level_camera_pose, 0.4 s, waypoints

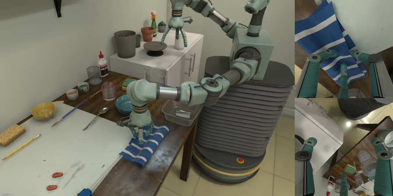R 164 436 1241, 0 100 0, -29 0 -96, 142, tips 0 -82 147, 71 41 147, -71 41 147. L -34 654 655, 0 100 -1, -88 0 48, 40, tips 0 28 147, 24 -14 147, -24 -14 147. Camera 679, -1 57 82, 100 1 0
R541609560500600500471500404142t500500500i500500500m500500500 L491664414500600499412500548040t500500500i500500500m500500500

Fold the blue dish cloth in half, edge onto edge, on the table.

L491659414500600499415501552040i499500500
